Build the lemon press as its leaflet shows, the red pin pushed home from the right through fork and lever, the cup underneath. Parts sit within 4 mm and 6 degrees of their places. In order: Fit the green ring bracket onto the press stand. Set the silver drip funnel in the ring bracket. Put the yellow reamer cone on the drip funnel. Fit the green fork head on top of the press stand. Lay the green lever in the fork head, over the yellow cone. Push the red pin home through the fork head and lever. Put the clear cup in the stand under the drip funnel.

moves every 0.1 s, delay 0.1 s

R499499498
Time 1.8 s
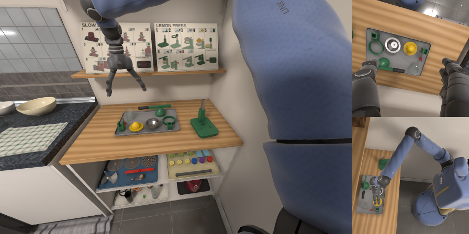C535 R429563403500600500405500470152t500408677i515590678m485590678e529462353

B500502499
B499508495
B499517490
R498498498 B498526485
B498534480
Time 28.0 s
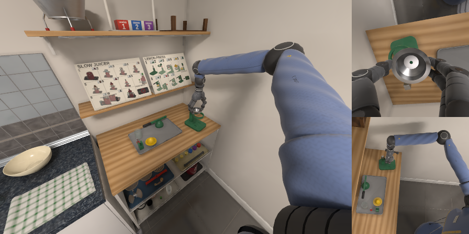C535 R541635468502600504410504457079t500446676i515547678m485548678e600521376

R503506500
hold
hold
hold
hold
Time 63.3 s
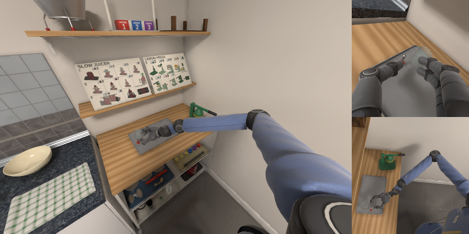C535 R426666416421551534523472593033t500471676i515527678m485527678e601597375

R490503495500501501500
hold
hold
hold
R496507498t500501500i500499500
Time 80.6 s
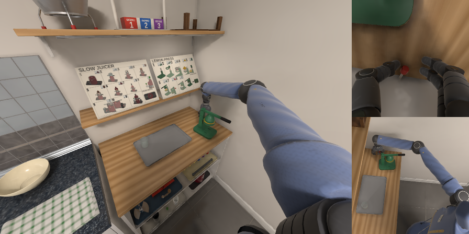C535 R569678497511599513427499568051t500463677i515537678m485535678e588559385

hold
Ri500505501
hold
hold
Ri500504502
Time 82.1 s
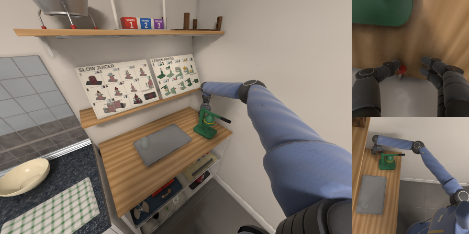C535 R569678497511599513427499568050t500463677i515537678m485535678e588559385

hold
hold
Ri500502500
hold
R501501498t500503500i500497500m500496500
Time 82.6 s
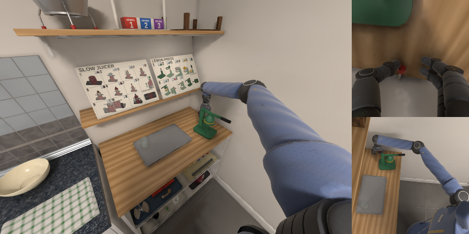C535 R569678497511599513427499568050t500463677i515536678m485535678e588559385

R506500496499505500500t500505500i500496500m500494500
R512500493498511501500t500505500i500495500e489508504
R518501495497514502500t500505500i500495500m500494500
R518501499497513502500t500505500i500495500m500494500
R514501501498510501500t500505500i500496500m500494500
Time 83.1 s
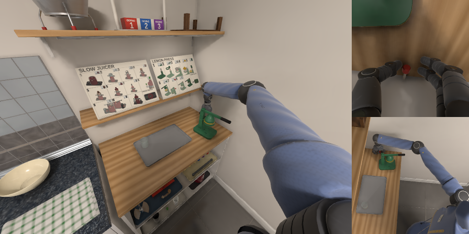C535 R574679496509599508438499578039t500469677i515532678m485528678e586561386

R508500499499506500500t500505500i500496501m500494500
R504500497499503500500t500505500i500497501m500494500
R503500497t500505500i500496501m500494500
Rt500505500i500495500m500494500
Rt500505500i500495500m500494500
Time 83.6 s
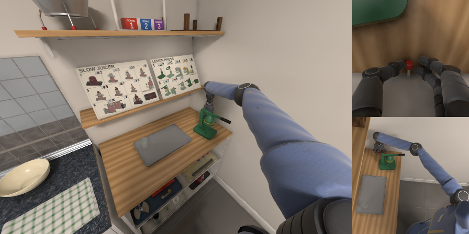C535 R576679497508600506444499583025t500477677i515528678m485520678e584563386

Rt500505500i500495500m500494500
Rt500501500i500495500m500498500
Rt500499500i500495500m500500499
Ri500495500
Ri500495500
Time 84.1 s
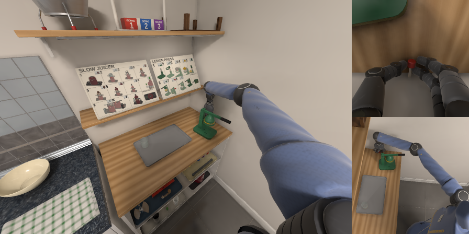C535 R576679497508600506444499583017t500480677i515524678m485515678e583563386

R500499496
R499498495i500495500
R496497494i500496500
R493495493i500496500
R487494492i500496500
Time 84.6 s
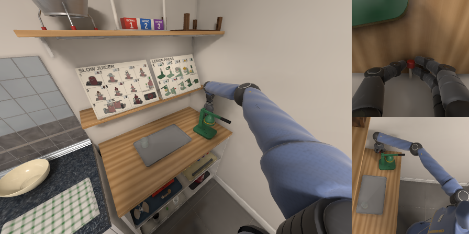C535 R575679496509599506444500583016t500479677i515519678m485516678e585562386

R481494491i500495500
R477495489i500496500
R475495488i500495500
R478495489i500495500
R483495492i500495500
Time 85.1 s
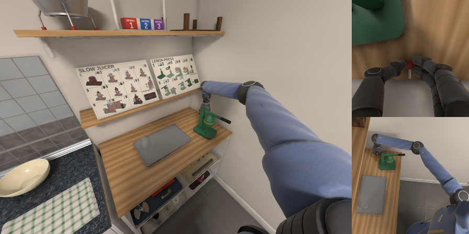C535 R565677492509599506444500583013t500479677i515512678m485516678e587559385

R492497495i500495500
R497498497t500503499i500499499m500499500
Rt500507498i500497498m500496499
Rt500505500i500499500m500496500
Rt500503501i500499501m500496501
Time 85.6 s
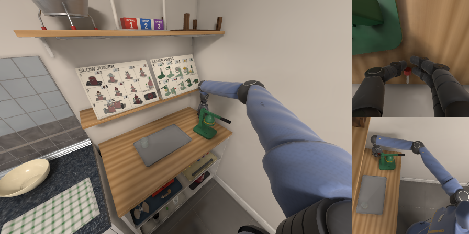C535 R562677491509599506444500583005t500483676i515507677m485514677e587559385

Rt500503501m500497501
R499497498t500497500i500510500m500504500
R499494498t500488500i500518500m500513500
R500491498500498500500t500486500i500519500m500516500
R504491499499494501500
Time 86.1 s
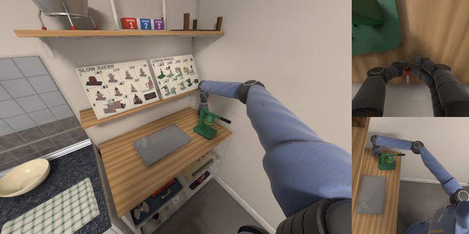C535 R562676490509599506444500583017t500478677i515518678m485518678e588558385

R508494500498490503500
R511496501497485504500e489503504
R512498502496482505500e483505505
R511499502496483505500
R510503501497485504500
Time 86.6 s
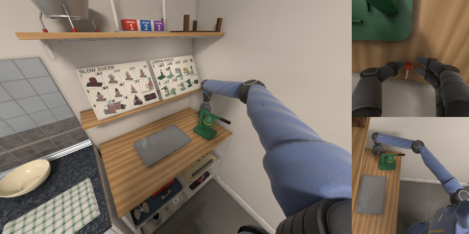C535 R567674492501600502426500567033t500471677i515527678m485528678e586558386

R505503500498491502500
R502509497
R499509497
R500507497
R499504497
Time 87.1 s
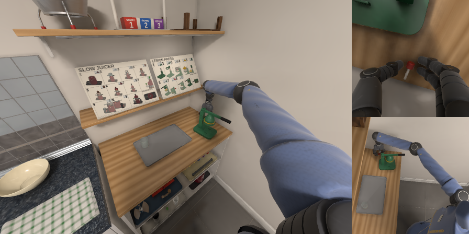C535 R569678492499600499419499559034t500471677i515527678m485528678e582561386

hold
hold
hold
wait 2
R500498496
hold
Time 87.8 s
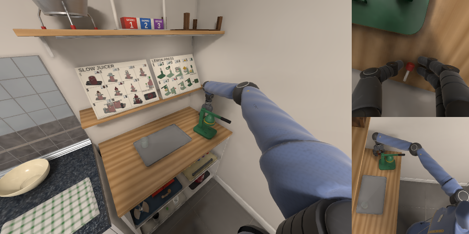C535 R569679492499600499419500559034t500471677i515527678m485528678e582561386

hold
hold
R499499497
R500500498
hold
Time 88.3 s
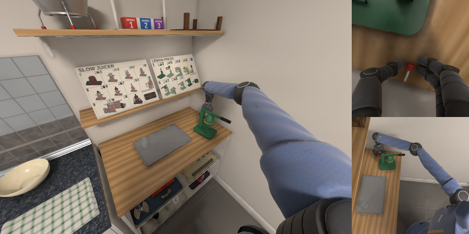C535 R569679492499600499419500559033t500471677i515527678m485527678e582561386

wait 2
Rt500505501i500507500m500496501
Rt500504502
Rt500504502i500507501
Rt500505501i500507500
Rt500508499i500507500
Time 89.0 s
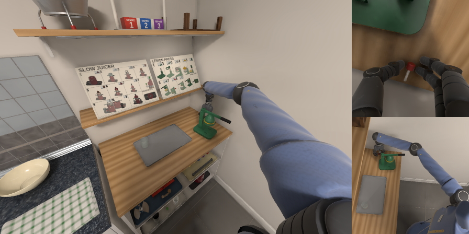C535 R569679493499600499419500559031t500475678i515534678m485524679e582561387

Rt500511497i500507500m500499500
Rt500511496i500507500
Rt500507496i500507500
Rt500500498
Rt500495499
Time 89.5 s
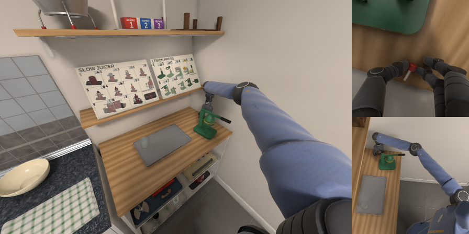C535 R569679492499600499419500559026t500485675i515544678m485523679e582561387

Rt500493500
Rt500491502
Rt500496502
Rt500500502
R499498496t500503500
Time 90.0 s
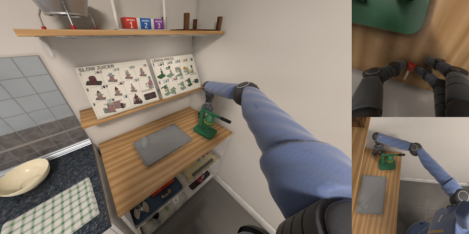C535 R569679493499600499419499559035t500477677i515546678m485522679e582561387

R499496496t500503500
R497493496
R495490496m500499500
R491487495
R489486494
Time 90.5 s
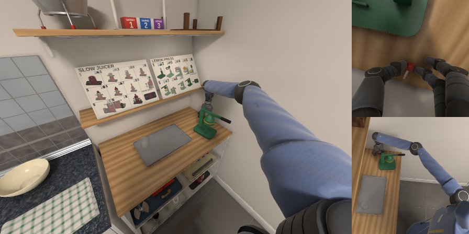C535 R567676492499600499419500559032t500480677i515546678m485522679e584559386

R491489495
hold
hold
hold
R503498499500501501500t500494500i500491500m500506499
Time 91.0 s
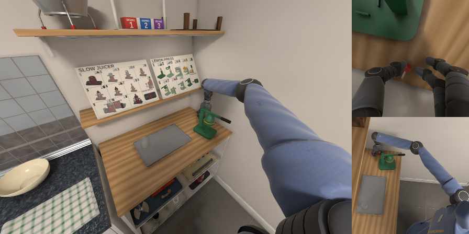C535 R565674491499600499419500559032t500480677i515546678m485522679e584557386

R507498500499502502500t500491500i500482500
R509500500499503502500
R507502500499503502500
R504504499
R501505497i500498500
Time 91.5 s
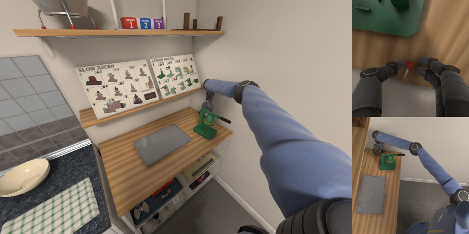C535 R568675492495600498422498562035t500471677i515528678m485527678e582560387

R499506496
R500506496
R499503497
hold
R499498497
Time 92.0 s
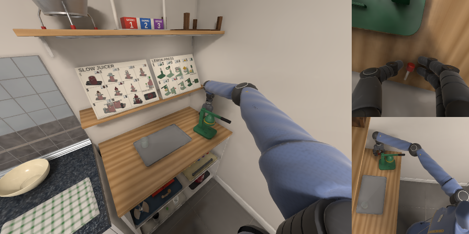C535 R568678492496600498422498562034t500471677i515528678m485528678e581562387

hold
Rt500508500i500507500m500495501
Ri500508500m500494500
Rt500508500i500508500m500494500
Ri500508500m500493499
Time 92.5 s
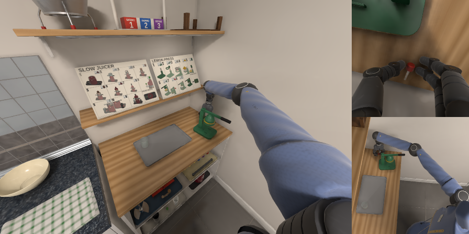C535 R568678492496600498422498562028t500478677i515534678m485523678e581562387

Ri500508500m500493499
Ri500508500m500493499
Ri500508500m500493499
Rm500493499
Rt500502500m500493499
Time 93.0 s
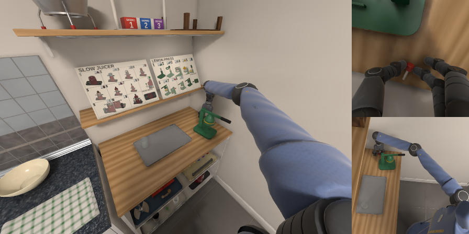C535 R568678492496600498422498562029t500479677i515545678m485516678e581562387

Rt500503499m500493499
Rt500505498m500494498
Rt500506497
Rt500507497
hold
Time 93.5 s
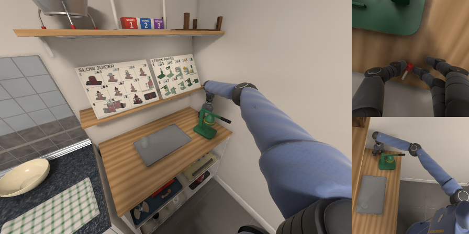C535 R568678492496600498422498562029t500480676i515546678m485516678e581562387

R499495497
R499492497
R497487495
R496483493
R495480492
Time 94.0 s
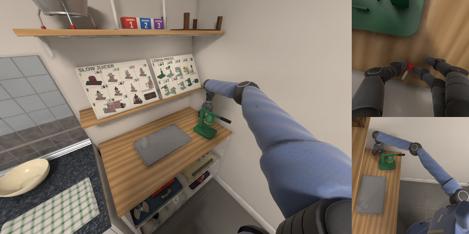C535 R567674492496600498422498562028t500480676i515546678m485516678e584559386

R494481493
R495487495
hold
hold
hold
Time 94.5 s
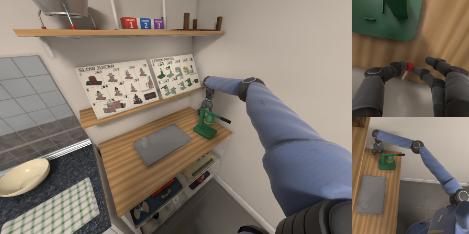C535 R566669491496600498422498562028t500480676i515546678m485516678e586556386

R500489496
R500480495500497500500e494492501
R500477495501486501500e497486500
R499481494501474502500
R500484494502468502500
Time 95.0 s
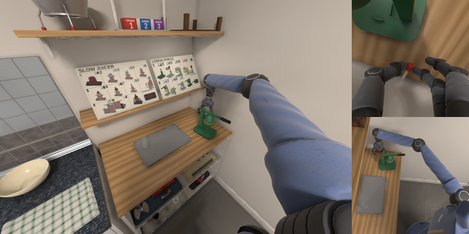C535 R566663489495600498411496546028t500480676i515546678m485516678e589550385

R500485495502467502500
R501485495503467502500
R499485494503467502500
R500485494503467502500
R500486494503467502500
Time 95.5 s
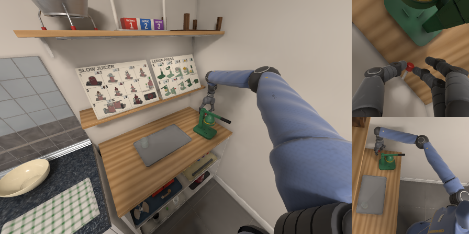C535 R566656487492600499401492487028t500480676i515546678m485516678e595541382

R500487494503467502500
R499487494503467502500
R499487494504467502500
R500487494504467502500e504499498
R501487494504467502500e507503497
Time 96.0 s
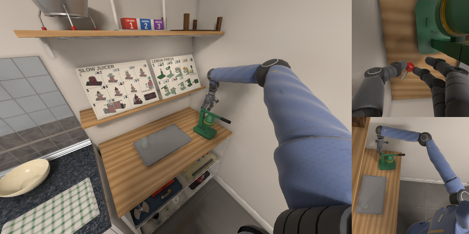C535 R566650485489599500426492433028t500480676i515546678m485516678e600534379

R501488494504467502500e504500498
R500488494505467501500e503499499
R499487494505467501500e502498499
R499487494505467501500e503498498
R499487494505467501500e503502499
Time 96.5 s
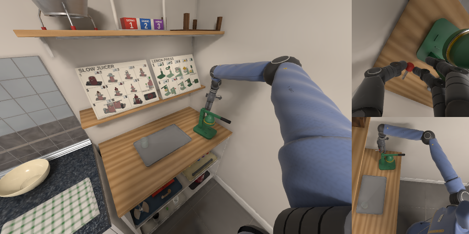C535 R566644483486599501478498403028t500480676i515546678m485516678e605531376

R500488494505468501500
R501487494505468501500
R500486494506467501500e504499498
R500486494506467501500
R500487493506467501500
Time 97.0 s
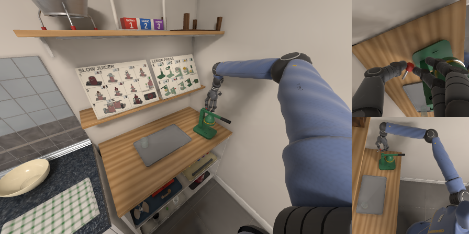C535 R567638481483599502536508407028t500480676i515546678m485516678e610528373

R499486494506468501500e504498497
R500486493506468501500e505500497
R500486493506467501500e502497498
R499484494507467501500e503498498
R499484493507469500500e505500497
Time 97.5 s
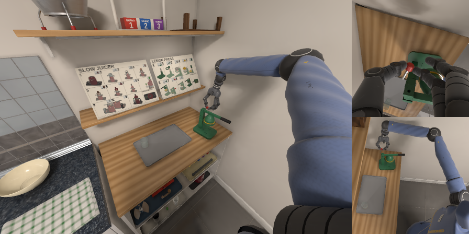C535 R567631479480598503581518445028t500480676i515546678m485516678e615525370

R500485492505477500500
R500484493503487500500
R499488495501494500500
R499495497
hold
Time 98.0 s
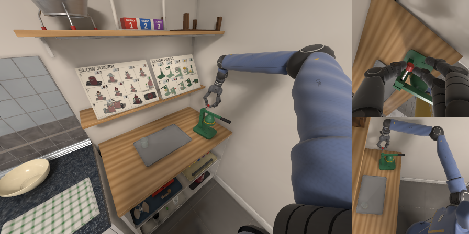C535 R567626477479598503592520467028t500480676i515546678m485516678e617522368

hold
hold
hold
R498500497
R496502496501501501500
R495503496
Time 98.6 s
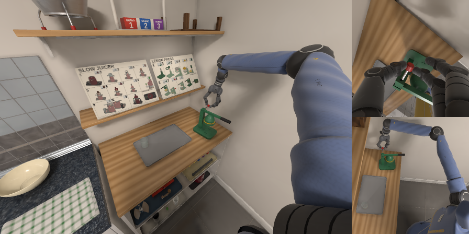C535 R567627476479598503592520466028t500480676i515546678m485516678e618523368

R496502496
R496500495
R496499494
R496498494
R495498494
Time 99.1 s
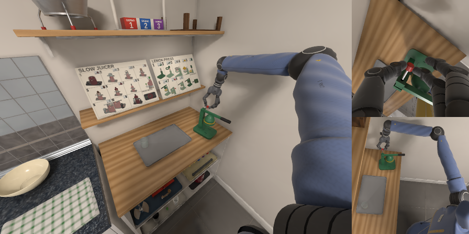C535 R565628475479598504591521466028t500480676i515546678m485516678e620523367

R495498494
R494498493
R493498492
R493498492
R492498491
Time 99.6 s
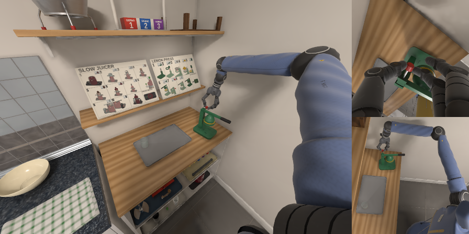C535 R562628472479598504591521465028t500480676i515546678m485516678e621523366

R492498491
R493498493
R495498494
R497498496
hold
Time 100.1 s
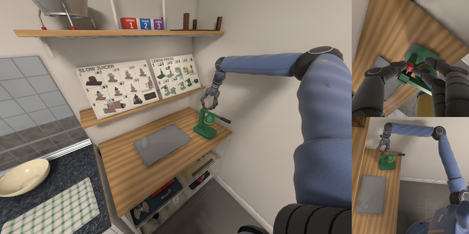C535 R559628469479598504591521466028t500480676i515546678m485516678e623523365

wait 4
R499498499
hold
R499498499
hold
hold
R500498499t500500501m500496499
Rt500499500m500499500
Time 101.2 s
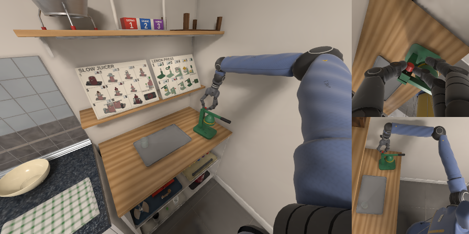C535 R559628469479598504591521466028t500480676i515546678m485516679e622523365

Rt500499500i500502500m500502500
R499498498t500498499i500503500m500503500
Rt500497500i500505500m500504500
R499498499t500488500i500508500m500512500
Rt500479500i500515500m500524499
